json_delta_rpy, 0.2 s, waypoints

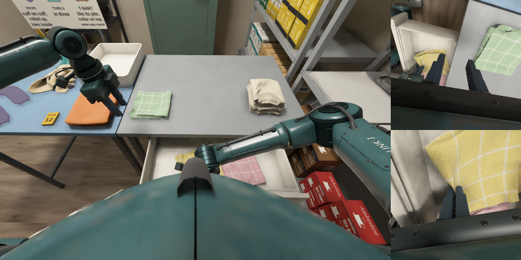R 326 -38 746, 11 -3 -99, 98 18 10, 3. L 479 248 975, 0 -21 -98, 100 -1 0, 40. Base. Head 0 53. Camera 104 0 1346, 61 0 -79, 0 -100 0

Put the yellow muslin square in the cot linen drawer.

{"right": {"position": {"x": 0.4, "y": 0.0, "z": -4.0}, "rotation": {"roll": 0.0, "pitch": 2.0, "yaw": 0.0}, "grip": 0.05}, "base": {"forward": 0.1, "left": 0.0, "turn_left": 0.0}}
